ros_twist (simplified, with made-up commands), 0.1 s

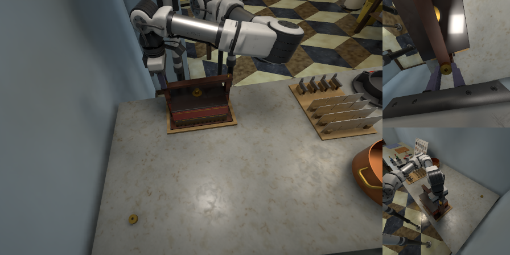R 481 -198 199, 0 0 -100, 100 -6 0, 25. Base. Camera 990 -103 623, -56 -2 -83, 9 99 -9

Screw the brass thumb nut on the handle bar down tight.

twist: {linear: {x: 0.000, y: 0.000, z: 0.000}, angular: {x: 0.00, y: 0.00, z: 0.00}}
gripper: {position: 0.036}
cmd_vel: {linear: {x: 0.000, y: 0.000}, angular: {z: 0.00}}
